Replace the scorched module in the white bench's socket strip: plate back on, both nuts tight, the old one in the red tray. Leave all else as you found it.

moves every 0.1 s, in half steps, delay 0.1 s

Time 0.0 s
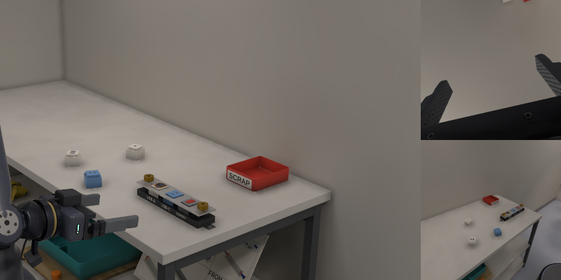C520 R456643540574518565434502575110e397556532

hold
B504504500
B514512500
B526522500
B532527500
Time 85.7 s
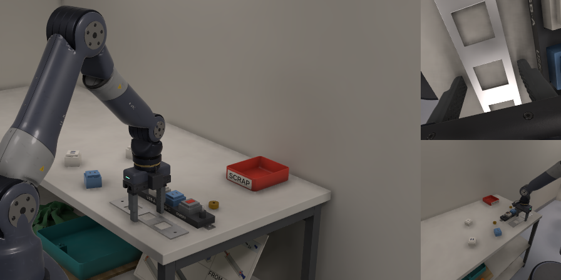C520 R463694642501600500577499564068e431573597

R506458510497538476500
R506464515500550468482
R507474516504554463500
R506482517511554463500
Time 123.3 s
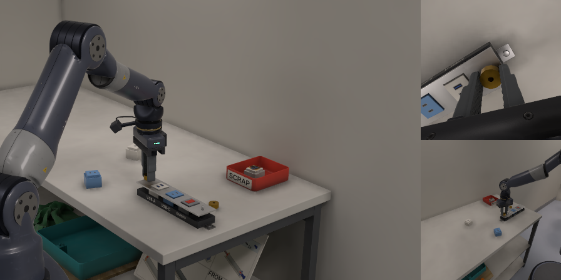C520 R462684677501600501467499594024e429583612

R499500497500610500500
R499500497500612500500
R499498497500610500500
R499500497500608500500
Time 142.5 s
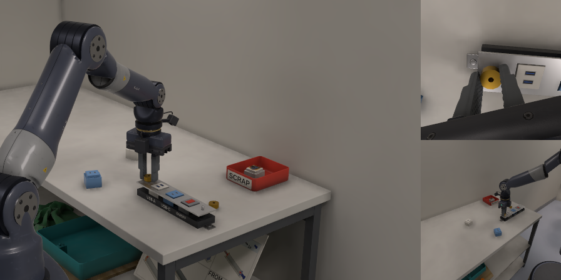C520 R462685677501600501588500453024e429584612

R497498496500610500500
R497498496500610500500
R497498496500612500500
R497498496500610500500
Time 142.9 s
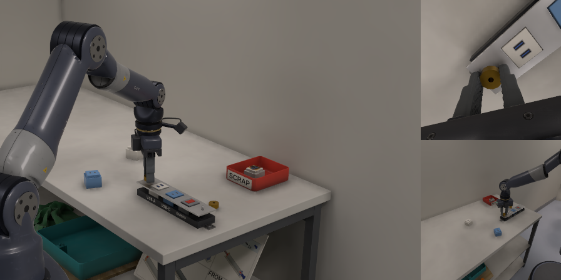C520 R462685677501600501514501401024e429584612

R497498496500610500500
R499498497500610500500
R499498497500610500500
R499498497500610500500
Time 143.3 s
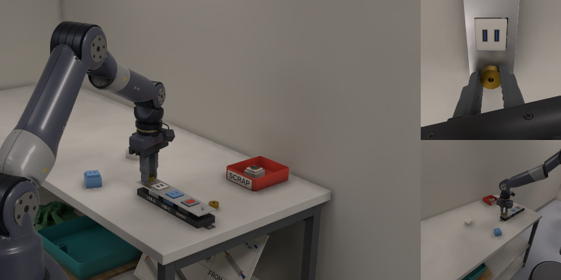C520 R462685677501600501437501422024e429584612

R499498497500610500500
R499498497500612500500
R499498497500482500500
hold
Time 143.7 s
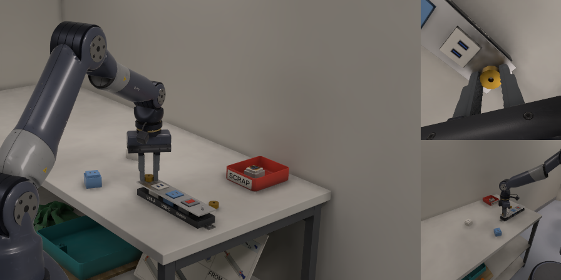C520 R462685677501600501400501492024e429584612

hold
hold
hold
R499498497500504500500
R499498497500510500500
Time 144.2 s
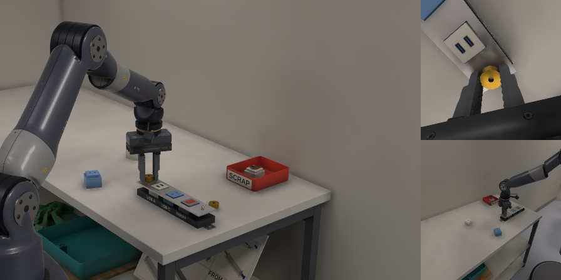C520 R462685677501600500406501467024e429584612

R499498497500514500500
R499498497500514500500
R499498497500510500500
hold
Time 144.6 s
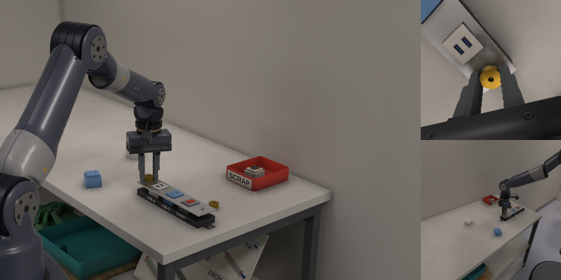C520 R462685677501600500404501472024e429584612

hold
R499498497500506500514
hold
hold
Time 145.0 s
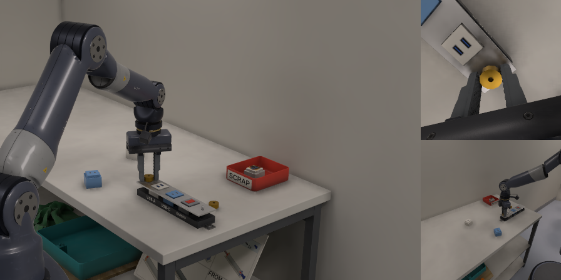C520 R462685677501600500403501475032e429584612

hold
R502490496502498501500
R505474496502492501500
R517466489500476500507
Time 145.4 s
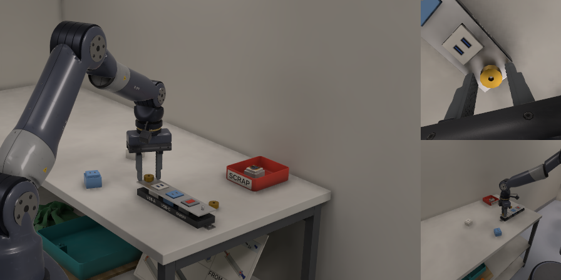C520 R462683677500600501403501474038e429584612

R533468482500452500500
R545480477500434500500
R550488475500426500500
R553494474500424500500
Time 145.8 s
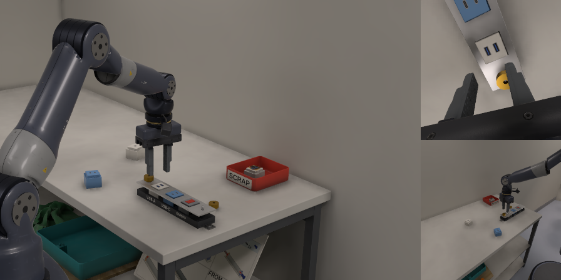C520 R470678673501600501420501439038e431582609

R553498474500422500500
R553500474500420500500
R551500473500422500500
R551498473502424501500
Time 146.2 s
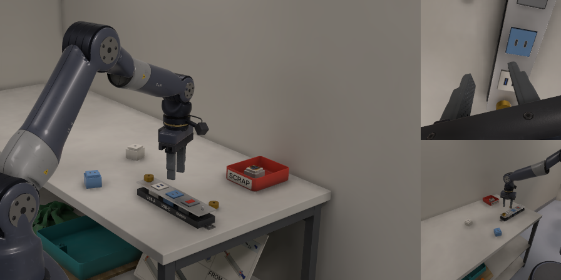C520 R481678668501600500467501405045e437583607

R551498473502424501500
R553498474500422500500
R551498473501420498500
R550500475501422498500
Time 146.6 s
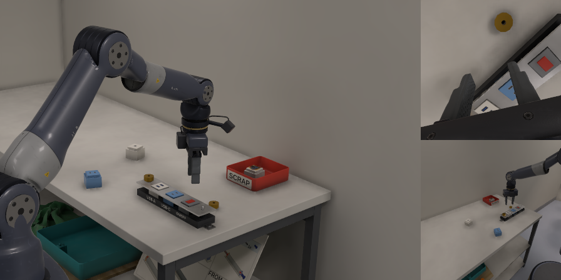C520 R493678663500600501524501403045e443585605

R550500475500424500500
R544510479500434500500
R533526482500450500500
R520534488501468498500
